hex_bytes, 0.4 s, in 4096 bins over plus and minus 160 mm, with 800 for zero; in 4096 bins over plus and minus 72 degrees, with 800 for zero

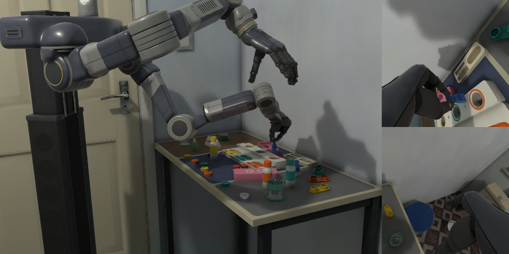R 213 128 1067, 6 100 5, 84 -2 -54, 96, tips 15 -12 123, 21 106 124, 4 106 125, -13 107 122, -28 104 102. L 302 397 1445, -19 88 43, -88 4 -47, 1, tips 15 -35 124, 16 -57 126, 7 -45 65, -10 -42 58, -22 -41 53. Base. Camera 495, -1 23 97, 100 4 0

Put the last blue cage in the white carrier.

7FB802800800800800000800800800800800800800800800800800800800800800C0D87460E85E8158ACFFF800800800800800800800800800800800800800800800800800800
